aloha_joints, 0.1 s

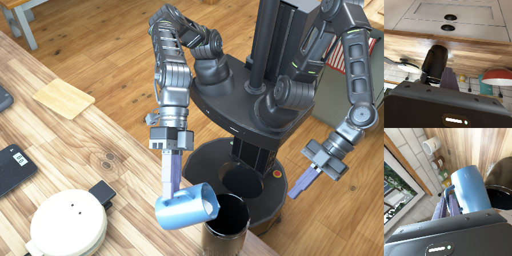R joints -19 47 39 60 -54 43 -41, 666 223 1219, 63 54 -56, -70 8 -71, 11. L joints 44 -29 -4 132 43 45 -91, 398 407 1088, 75 -13 -64, 18 98 0, 0. Torso joints 536. Camera 918 515 1900, -48 -43 -77, -68 74 0
[0.774, -0.504, -0.076, 2.303, 0.742, 0.778, -1.583, 0.00, -0.332, 0.819, 0.681, 1.050, -0.949, 0.743, -0.722, 0.10, 0.536]

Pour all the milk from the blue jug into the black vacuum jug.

[0.773, -0.504, -0.076, 2.304, 0.743, 0.778, -1.584, 0.00, -0.370, 0.813, 0.658, 1.047, -0.985, 0.754, -0.724, 0.00, 0.536]
